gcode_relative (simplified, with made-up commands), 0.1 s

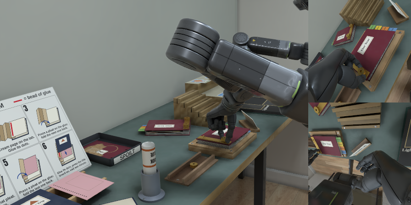R 417 -278 181, -69 71 -12, 17 0 -99, 26, tips 16 26 125, 21 67 126, 4 67 125, -12 68 121, -27 69 110. L 379 54 58, 0 0 -100, -86 52 0, 7, tips 15 -32 124, 17 -64 125, 6 -44 65, -10 -40 58, -21 -40 52. Base. Camera -93 1082 495, 57 -78 -26, -82 -57 -6

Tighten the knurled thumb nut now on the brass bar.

T2 G91 G1 X0.0 Y0.0 Z0.0 A-0.1 B-0.2 C-6.5 S0.0
T2 M100 (thumb) -0.2 2.6 1.1
T2 M100 (index) -0.6 -2.3 1.1
T2 M100 (middle) 0.0 -0.5 -1.0
T2 M100 (ring) 0.1 -0.8 -1.1
